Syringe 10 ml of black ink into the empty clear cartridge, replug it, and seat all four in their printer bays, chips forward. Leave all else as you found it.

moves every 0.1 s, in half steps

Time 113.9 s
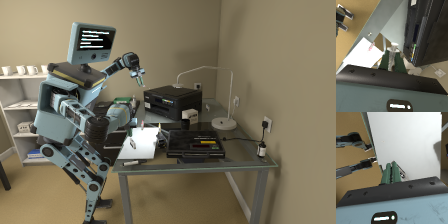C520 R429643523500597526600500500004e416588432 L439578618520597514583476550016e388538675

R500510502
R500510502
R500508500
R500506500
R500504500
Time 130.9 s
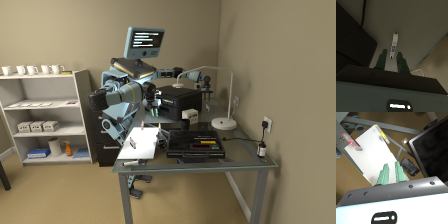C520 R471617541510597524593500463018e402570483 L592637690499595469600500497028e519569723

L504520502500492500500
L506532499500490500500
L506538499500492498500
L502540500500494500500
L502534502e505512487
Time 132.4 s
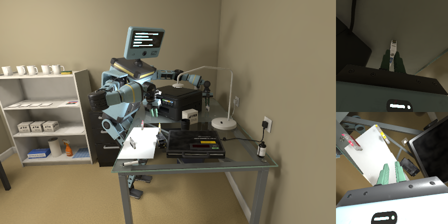C520 R471617541510597524593500463018e402570483 L593649691501595469600500504012e520575720

hold
L498492500
L500482500
L500462500
L502442500
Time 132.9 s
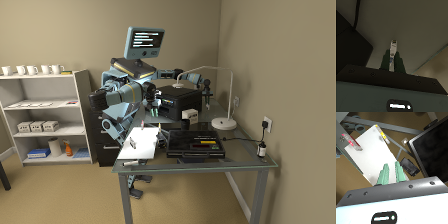C520 R471617541510597524593500463018e402570483 L593644691501595469600500504012e519572722

L502418500
L502404500e497450510
L502394498502496500500
L500390496502490502500
L488390497504476504500
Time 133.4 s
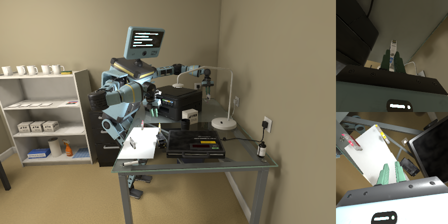C520 R471617541510597524593500463018e402570483 L593617690502595470600501510012e517560725

L475390494506460503500e471442533
L461392490506448503500e462440542
L448396485506444503500e460444540
L436406482506442503500
L428410479506440501500
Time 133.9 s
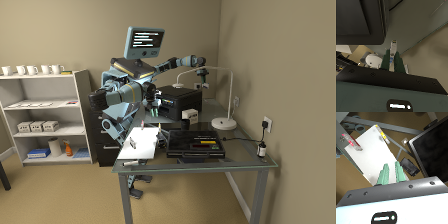C520 R471617541510597524593500463018e402570483 L580589687513597480583501555012e507546736

L419424478504438502500e463486536
L411430474502438500500e471500531
L405440473502440498500e478512526
L403446471500440496500
L399458470500440496500
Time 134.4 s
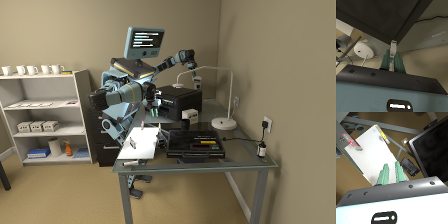C520 R471617541510597524593500463018e402570483 L555572681523597492541498591012e499545745

L394468468497440494500e489496509
L397486470497442494500e492494505
L405504473495446494500
L430510479495460494500
L457512488498476498500
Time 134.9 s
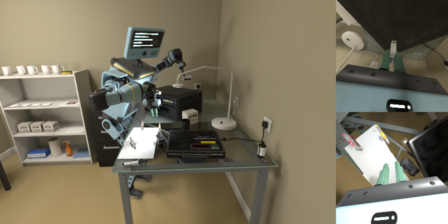C520 R471617541510597524593500463018e402570483 L531571675532595501497500600012e497542746

L481508494498488500500
L496504496
hold
hold
B499499501
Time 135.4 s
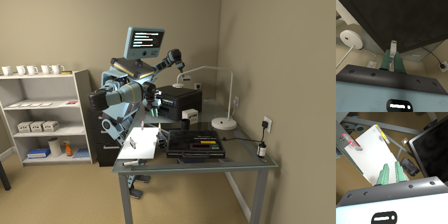C520 R471617541510597524593500463018e402570483 L530572674531595502493500600012e497542746

B493495510
B483487525
B473478541
B466471551
B464470554
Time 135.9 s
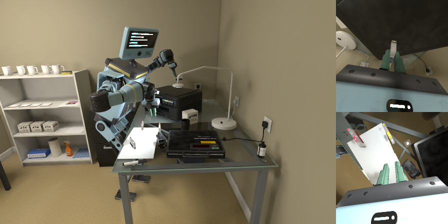C520 R468617543507597525596500473018e406570478 L512572682531595505483501598012e472542750

B467473550
B475480537
B487490520
B494498510
L506504503500500502500 B492502514
